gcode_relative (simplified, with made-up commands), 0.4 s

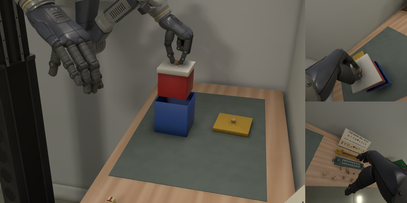R 463 -240 357, 0 0 -100, 100 0 0, 96, tips 15 -12 123, 21 106 124, 4 106 125, -13 107 122, -28 104 102. L 405 254 240, 0 -1 -100, -95 -30 1, 6, tips 15 -30 125, 16 -55 126, 6 -45 65, -10 -42 58, -22 -41 52. Base. Camera 966 -708 625, -51 74 -43, 82 57 0

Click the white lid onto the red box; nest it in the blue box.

T2 G91 G1 X-0.2 Y0.5 Z-1.5 A0.0 B0.0 C0.0 S0.0
